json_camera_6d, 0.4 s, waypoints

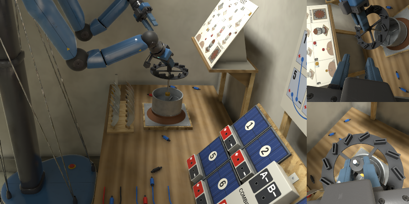R 79 -191 1532, 42 36 83, 77 35 -54, 23. L -4 -388 1600, 53 82 -21, -53 51 68, 33. Base. Camera 893, 4 -87 -49
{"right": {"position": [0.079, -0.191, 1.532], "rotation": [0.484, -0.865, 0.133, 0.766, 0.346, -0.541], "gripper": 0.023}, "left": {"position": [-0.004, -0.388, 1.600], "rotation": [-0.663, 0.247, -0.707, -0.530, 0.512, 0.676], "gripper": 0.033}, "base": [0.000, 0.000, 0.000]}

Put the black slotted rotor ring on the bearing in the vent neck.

{"right": {"position": [0.076, -0.117, 1.573], "rotation": [0.484, -0.865, 0.133, 0.766, 0.345, -0.543], "gripper": 0.000}, "left": {"position": [-0.004, -0.388, 1.600], "rotation": [-0.663, 0.247, -0.707, -0.530, 0.512, 0.676], "gripper": 0.033}, "base": [0.000, 0.000, 0.000]}
